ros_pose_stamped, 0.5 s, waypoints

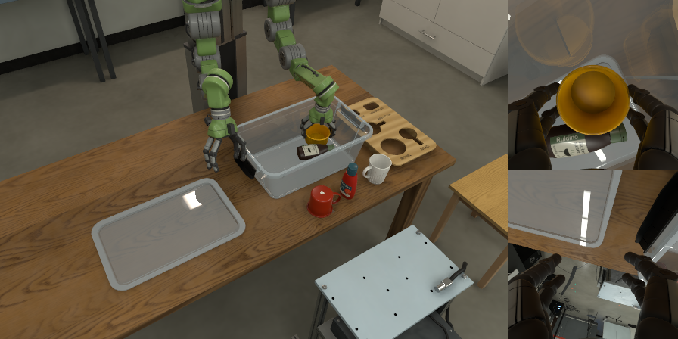R 499 -460 986, 33 -20 -92, 3 98 -20, 93, tips 18 -54 146, 18 54 147, -18 54 147, -18 -54 147. L 480 39 799, -12 11 -99, 67 74 0, 95, tips 18 56 146, 18 -55 146, -18 -53 146, -18 54 146. Base. Camera 1258 -1037 1939, -51 47 -72, 68 73 0
right_pose: {position: {x: 0.4994, y: -0.4604, z: 0.9857}, orientation: {x: -0.001, y: 0.980, z: -0.103, w: 0.168}}
right_gripper: {position: 0.0926}
right_thumb: {thumb_x: 0.0184, thumb_y: -0.0542, thumb_z: 0.1463}
right_index: {index_x: 0.0184, index_y: 0.0543, index_z: 0.1467}
right_middle: {middle_x: -0.0184, middle_y: 0.0543, middle_z: 0.1467}
right_ring: {ring_x: -0.0184, ring_y: -0.0543, ring_z: 0.1467}
left_pose: {position: {x: 0.4804, y: 0.0385, z: 0.7986}, orientation: {x: -0.360, y: -0.930, z: -0.028, w: 0.073}}
left_gripper: {position: 0.0952}
left_thumb: {thumb_x: 0.0183, thumb_y: 0.0558, thumb_z: 0.1464}
left_index: {index_x: 0.0184, index_y: -0.0554, index_z: 0.1463}
left_middle: {middle_x: -0.0184, middle_y: -0.0530, middle_z: 0.1462}
left_ring: {ring_x: -0.0184, ring_y: 0.0541, ring_z: 0.1462}
base: {forward: 0.0000, left: 0.0000, turn_left: 0.000}

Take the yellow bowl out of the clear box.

right_pose: {position: {x: 0.4994, y: -0.4602, z: 0.9857}, orientation: {x: -0.001, y: 0.980, z: -0.103, w: 0.168}}
right_gripper: {position: 0.0930}
right_index: {index_x: 0.0184, index_y: 0.0547, index_z: 0.1463}
right_middle: {middle_x: -0.0184, middle_y: 0.0547, middle_z: 0.1463}
right_ring: {ring_x: -0.0184, ring_y: -0.0547, ring_z: 0.1463}
left_pose: {position: {x: 0.4810, y: 0.0384, z: 0.8166}, orientation: {x: -0.360, y: -0.930, z: -0.028, w: 0.073}}
left_gripper: {position: 0.0740}
left_thumb: {thumb_x: 0.0183, thumb_y: 0.0428, thumb_z: 0.1479}
left_index: {index_x: 0.0184, index_y: -0.0342, index_z: 0.1466}
left_middle: {middle_x: -0.0184, middle_y: -0.0326, middle_z: 0.1466}
left_ring: {ring_x: -0.0184, ring_y: 0.0321, ring_z: 0.1465}
